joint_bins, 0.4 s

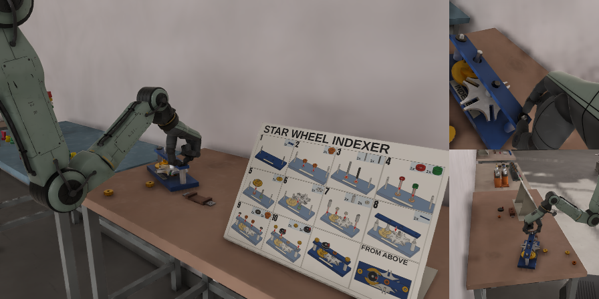R joints -23 5 121 -2 -89 3, 533 207 81, 0 0 -100, 94 34 0, 6, tips 23 37 129, 24 71 131, 8 53 79, -13 51 70. Torso joints 677. Base. Camera 107 -821 442, 47 84 -27, 87 -49 -1

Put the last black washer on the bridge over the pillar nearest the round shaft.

128 128 128 128 128 128 17 128 124 129 127 132 129 128 128 128 128 128 128 128 128 128 128
